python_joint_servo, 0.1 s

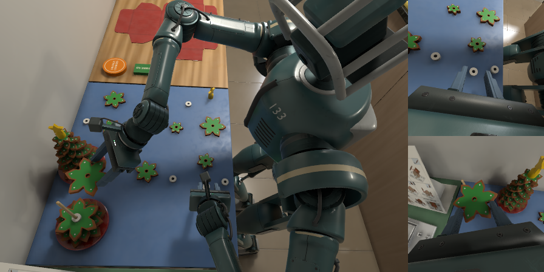R joints 103 1 -98 88 -120 64 74, 532 141 228, 65 29 -71, 41 -91 1, 61. L joints 68 74 -103 140 -97 33 -35, 249 107 58, -1 -71 -70, -100 2 0, 39. Torso joints 367. Base. Camera 308 422 829, -5 -55 -84, -100 -1 6
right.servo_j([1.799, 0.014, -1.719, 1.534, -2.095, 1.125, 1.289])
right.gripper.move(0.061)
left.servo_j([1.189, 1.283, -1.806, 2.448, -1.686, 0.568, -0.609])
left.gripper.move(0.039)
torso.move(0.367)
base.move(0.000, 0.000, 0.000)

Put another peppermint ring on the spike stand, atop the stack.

right.servo_j([1.752, -0.095, -1.702, 1.266, -2.033, 1.004, 1.060])
right.gripper.move(0.052)
